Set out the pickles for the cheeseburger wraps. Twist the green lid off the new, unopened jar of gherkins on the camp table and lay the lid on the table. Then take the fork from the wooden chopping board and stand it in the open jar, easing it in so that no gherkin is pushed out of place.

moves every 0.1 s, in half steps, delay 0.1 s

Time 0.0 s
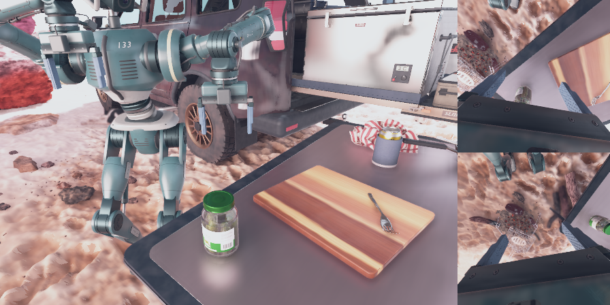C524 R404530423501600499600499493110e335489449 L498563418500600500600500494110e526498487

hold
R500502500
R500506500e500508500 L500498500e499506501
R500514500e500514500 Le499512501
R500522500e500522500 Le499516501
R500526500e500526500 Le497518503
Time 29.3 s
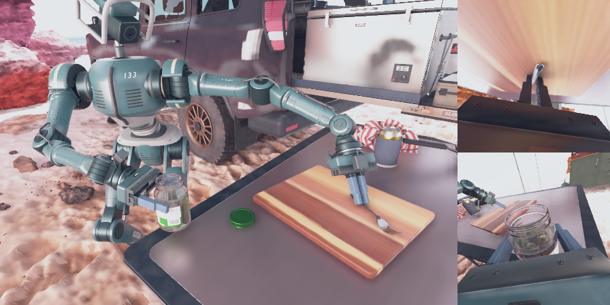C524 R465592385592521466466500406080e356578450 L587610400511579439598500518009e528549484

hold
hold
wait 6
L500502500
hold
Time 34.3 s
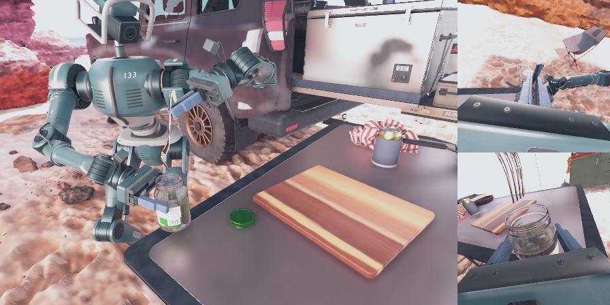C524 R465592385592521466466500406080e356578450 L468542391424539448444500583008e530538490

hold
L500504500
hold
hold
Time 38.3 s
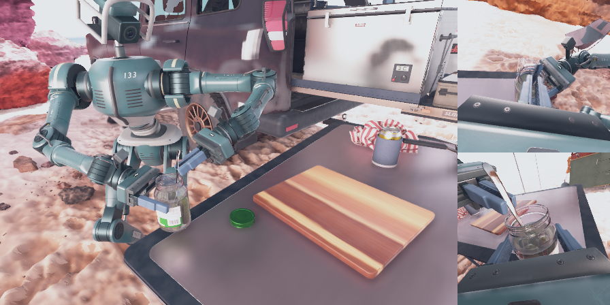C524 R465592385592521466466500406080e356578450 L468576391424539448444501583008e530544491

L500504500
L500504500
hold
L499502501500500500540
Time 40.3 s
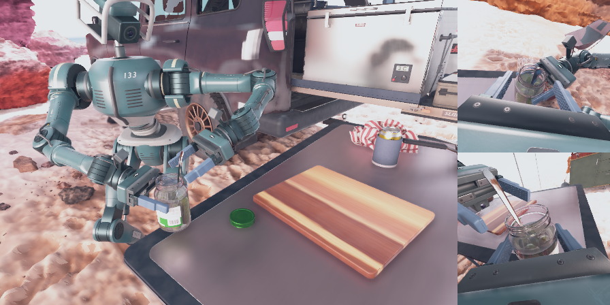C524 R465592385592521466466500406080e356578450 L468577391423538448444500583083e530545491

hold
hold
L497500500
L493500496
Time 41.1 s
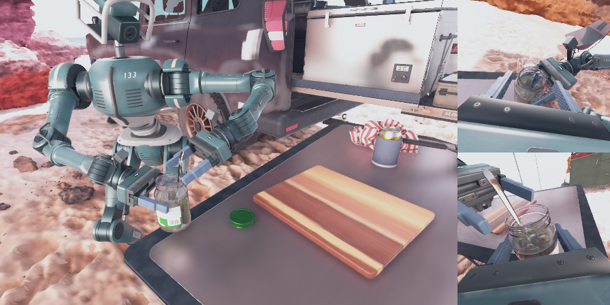C524 R465592385592521466466500406080e356578450 L466577389423538449444500583083e530544488

L480508486
L486512489
L491514494
Re501500499 L496514499e499512496
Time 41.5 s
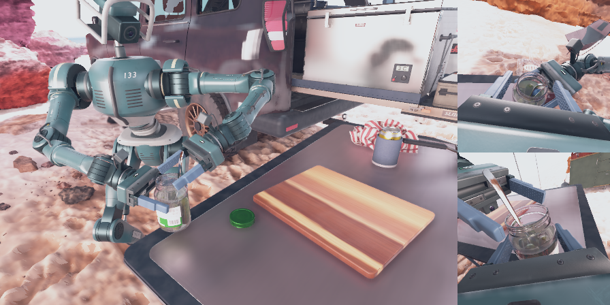C524 R465592385592521466466500406080e356578450 L462579386423538448444500583083e528544484

L500510500e501512501
Le503508500
L500498500
hold
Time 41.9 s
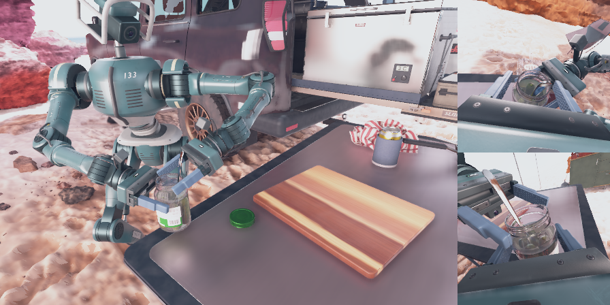C524 R465592385592521467466500406080e356579450 L462581385423538448444500583083e528546483

hold
L499500501500500500460
L499500501500500500460
L500500500500500500460
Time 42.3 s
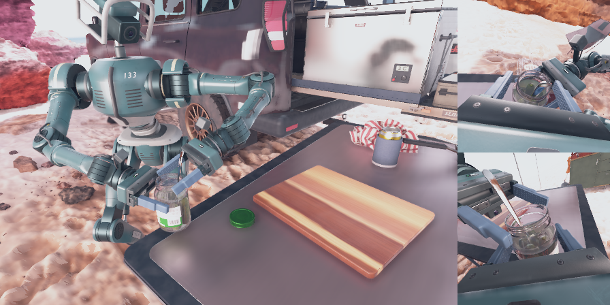C524 R465592385592521466466500406080e356578450 L462581385423538448444500583078e528546483

L500500500500500500460
L503498500500500500490
L501498501500500500490
L500498500499500499490
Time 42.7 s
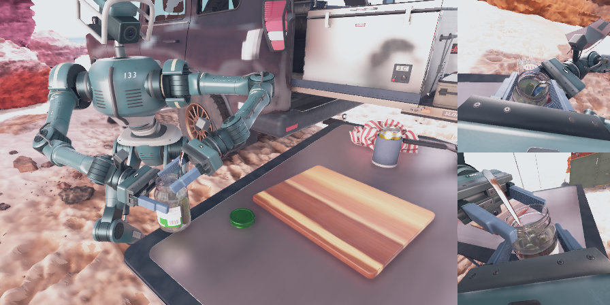C524 R465592385592521466466500406080e356578450 L462581385423538449444500583063e528546483

hold
hold
hold
R499496501500500500530
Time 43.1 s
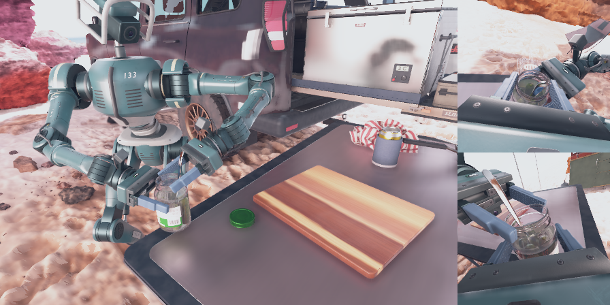C524 R465592385592521466466500406080e356578450 L461581385423539449444500583063e528546483

hold
L500496500499500501500
L500492500499500501490
L500492500499500501490
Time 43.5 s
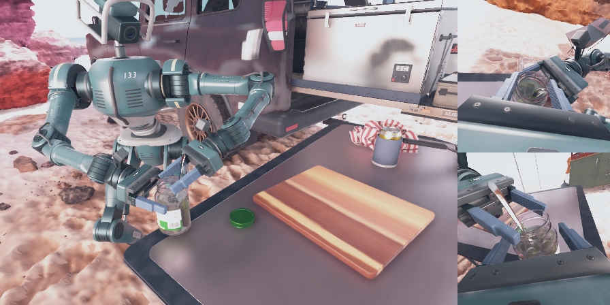C524 R465591385592521466465500406101e356578450 L462582385423539449444500583061e528546483

L500494500499500501490
L499494501
hold
hold
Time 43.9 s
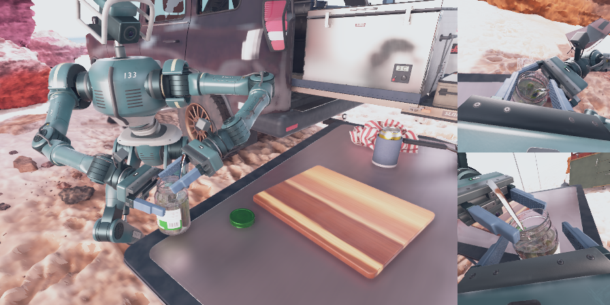C524 R465591385592521466466500406110e356578450 L462582385423539449444500583061e528546483

R497500503
R489496506
R476490507
R461484512 L503494500
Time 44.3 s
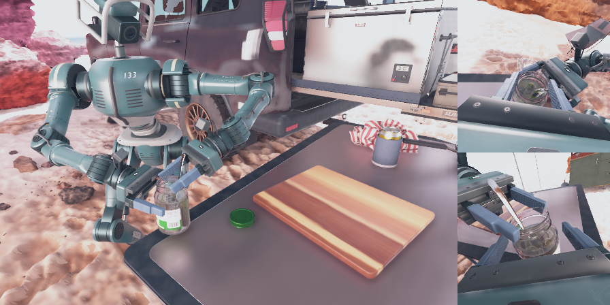C524 R464591385592521466466500406110e355578449 L462582385423539449444500583061e528546483

R445480519 L506496497500498500500
R442478522 L510496496
R448480522 L513496493499496501500
R463486517 L518496490499496501500
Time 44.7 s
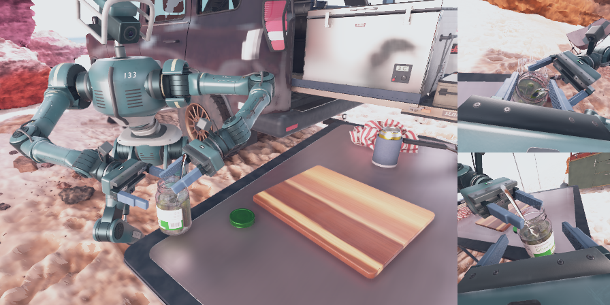C524 R454587388592521466465500406110e340574446 L463582385424539448444500583061e528546483

R477490509 L522496488499496501500
R490494504 L527494487500496500500
Re497500500 L530496484500494500500e501510501
L535496481499494501500e499514501
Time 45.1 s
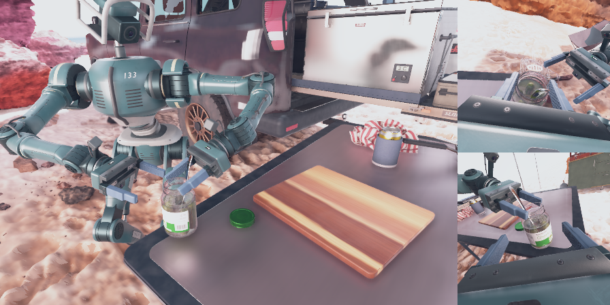C524 R449585391592521466465500406110e333571446 L467581382425539446441500581061e528546483

L539498480499492501500e499512499
L544496475499492501500
L544498475500492500500
L544498475500492500500
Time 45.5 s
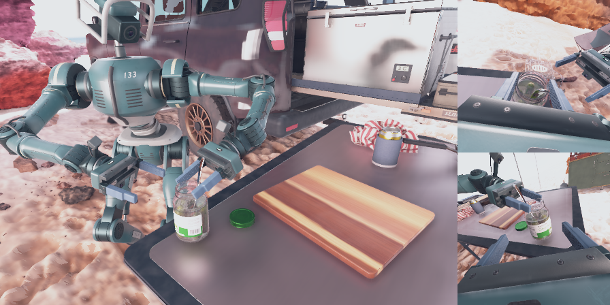C524 R449585391592521466466500406110e333571446 L475582378428539442437500578061e528549483

L539498477497492500500e496516496
L537500480497492500500e497522494
L534504483499492501500
L530498484499494501500
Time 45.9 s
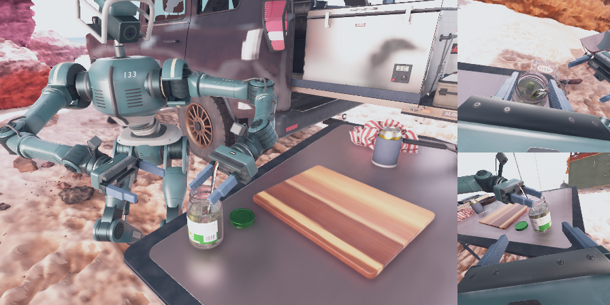C524 R449585391592521466465500406110e333571446 L484583373432539438433500574061e527551481

L524500487499496501500
L520502488500496500500e496514493
L517504491500496500500
L513504496
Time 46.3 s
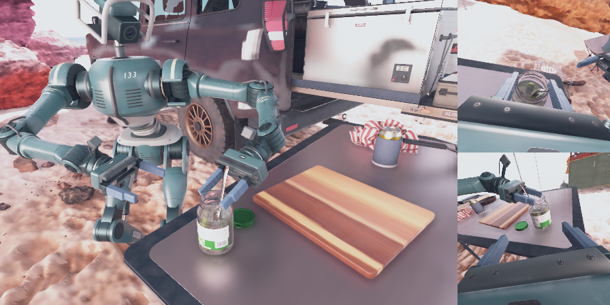C524 R449585391592521466466500406110e333571446 L489584370434539436430500572061e526553480

L508504497
L504506499
L501510499e499512501
L500512500
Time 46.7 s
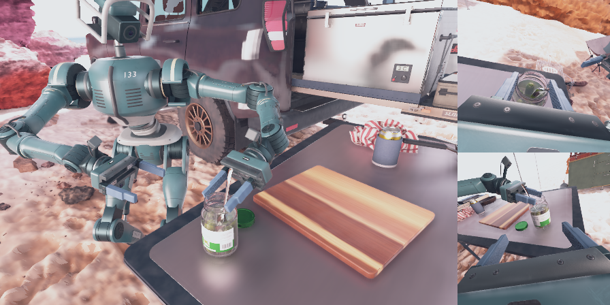C524 R449585391592521466466500406110e333571446 L491585369435539435430500571061e526554479

hold
L500514500
L500516500
L499518501
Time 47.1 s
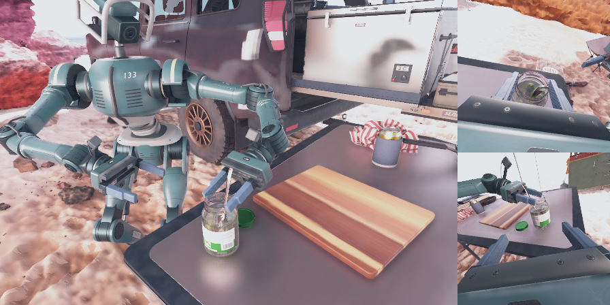C524 R449585391592521466466500406110e333571446 L491585369434538435430501571061e526556479

hold
hold
hold
hold
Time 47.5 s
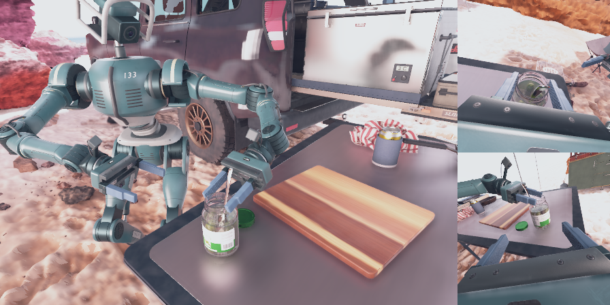C524 R449585391592521466466500406110e333571446 L491585369434538434430501571061e526556479

hold
hold
hold
R501502499
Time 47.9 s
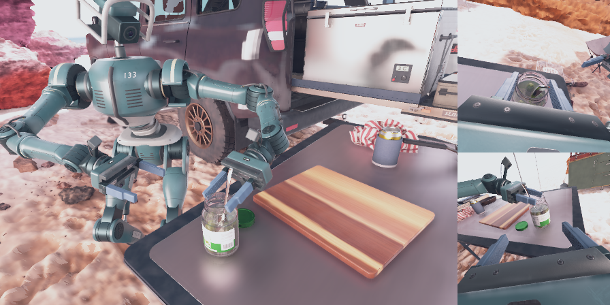C524 R449585391592521466466500406110e333571446 L491585369434538434430501571061e526556479

hold
hold
hold
L499516501
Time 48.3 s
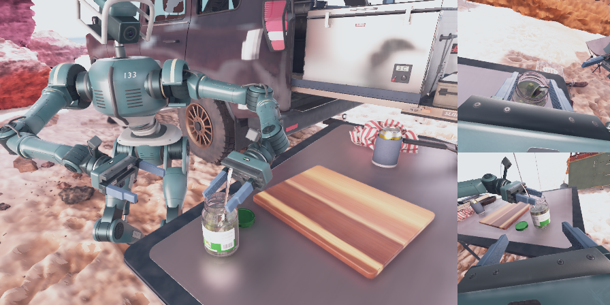C524 R449585391592521466466500406110e333571446 L491585369434537434430501571061e526556479

L499514501
L499510501
L499504501
hold
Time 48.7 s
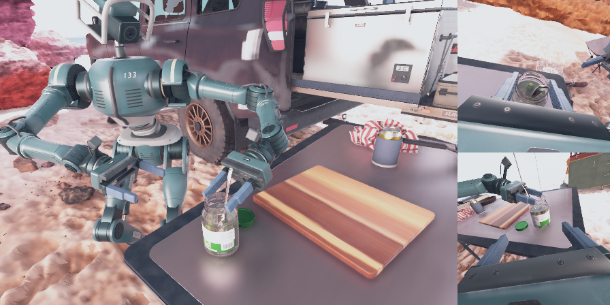C524 R449585391592521466466500406110e333571446 L491585369434538434430501571061e526556479

L499502501503500500534
hold
L500502500
hold
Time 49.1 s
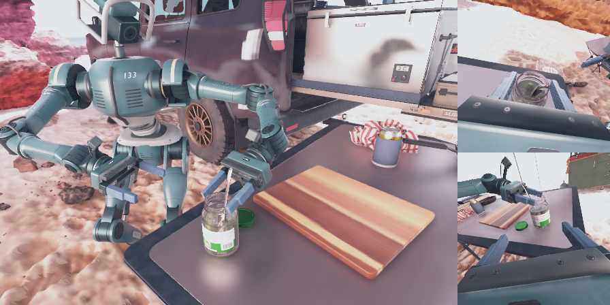C524 R449585391592521466466500406110e333571446 L491585369434538435430500571072e526556479

hold
hold
hold
hold
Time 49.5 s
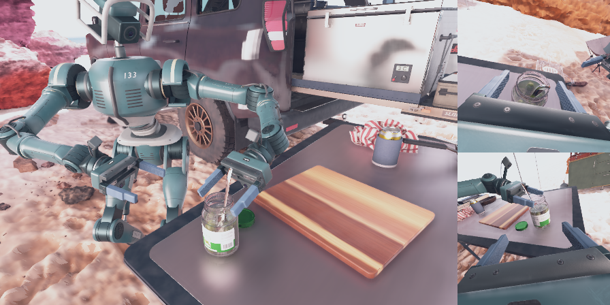C524 R449585391592521466466500406110e333571446 L491585369434538435430500571095e526556479

hold
L504498504
L510494510
L524486524
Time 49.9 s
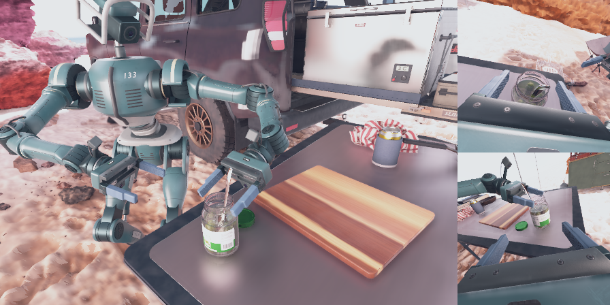C524 R449585391592521466466500406110e333571446 L492585369434538435430500571095e526555480

L537478536
L550470549
L556466555
L551468550
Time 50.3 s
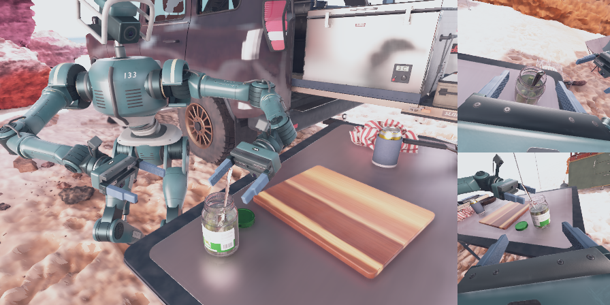C524 R449585391592521466466500406110e333571446 L499580376435538435429500571095e529553487

L537476539
L521486521500500500500
L511494508
hold
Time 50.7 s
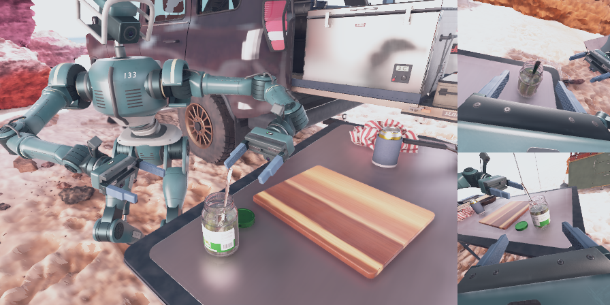C524 R449585391592521466466500406110e333571446 L507575385435538435429500571095e531549495

hold
L500500500
hold
hold
